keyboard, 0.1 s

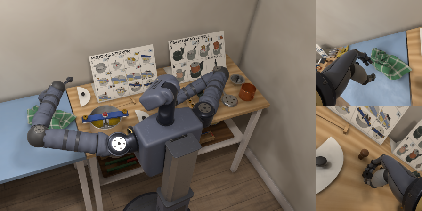R 117 1505 1387, 0 100 0, -20 0 98, 21, tips 15 28 125, 24 63 126, 7 64 125, -10 40 66, -22 39 59. L -506 1319 1235, 0 100 0, 84 0 -55, 35, tips 15 -22 124, 24 -72 125, 6 -72 125, -10 -40 66, -21 -40 59. Base. Camera 1520, 4 72 69, 100 -6 0

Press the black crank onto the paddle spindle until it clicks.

R> x16
